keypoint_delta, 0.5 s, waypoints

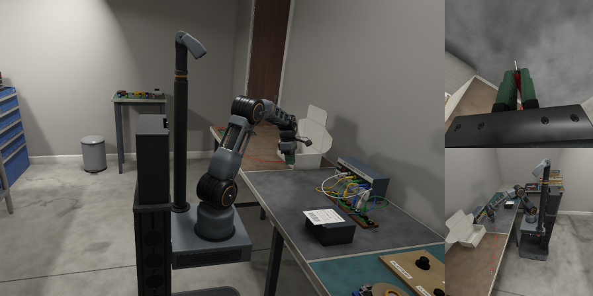R 355 509 1248, 21 97 -11, -50 1 -87, 10. Base. Camera 598, 2 35 94, 100 -6 0

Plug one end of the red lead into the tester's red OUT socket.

R634482453493500524526500536 B500500500
